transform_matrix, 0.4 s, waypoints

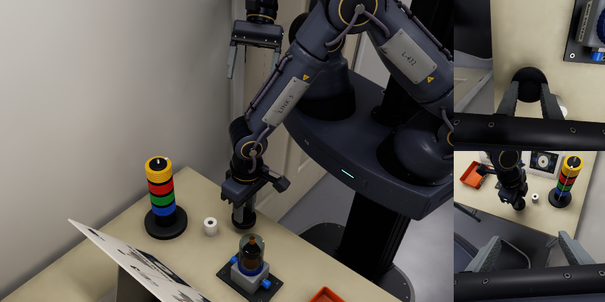R 275 -194 1098, 48 38 -79, 62 -78 0, 86. L 406 -32 863, 0 0 -100, 97 24 0, 31. Base. Camera 822 477 1622, -44 -61 -66, -82 58 1
right matrix: 0.619 0.622 0.479 0.275 0.491 -0.783 0.381 -0.194 0.612 -0.001 -0.791 1.098; gripper: 0.086
left matrix: -0.236 0.972 -0.002 0.406 0.972 0.236 -0.001 -0.032 0.000 -0.002 -1.000 0.863; gripper: 0.031
base: 0.000 0.000 0.000

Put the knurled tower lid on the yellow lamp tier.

right matrix: 0.619 0.622 0.480 0.274 0.491 -0.783 0.381 -0.194 0.613 0.000 -0.790 1.098
left matrix: -0.377 0.926 -0.002 0.459 0.926 0.377 -0.002 -0.068 -0.001 -0.002 -1.000 0.999; gripper: 0.000
